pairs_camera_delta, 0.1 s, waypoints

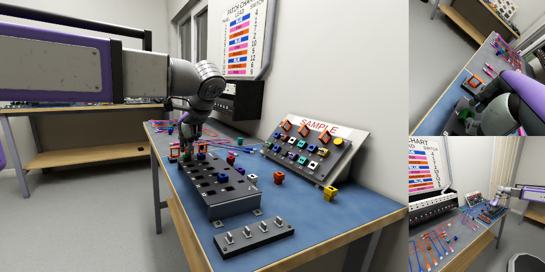R -52 41 572, -2 96 29, -38 -28 88, 18, tips 15 32 122, 24 65 123, 6 63 123, -9 32 79, -18 32 70. Base. Camera 285, 2 -96 -29

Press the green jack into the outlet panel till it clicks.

position x=+0 y=+2 z=+0 rotation rx=+0.0 ry=+0.4 rz=+0.2 grip=-14 thumb thumb_x=+0 thumb_y=+7 thumb_z=+0 index index_x=+0 index_y=-9 index_z=-2 middle middle_x=+0 middle_y=-8 middle_z=+0 ring ring_x=+0 ring_y=+0 ring_z=+0 little little_x=+0 little_y=+0 little_z=+1
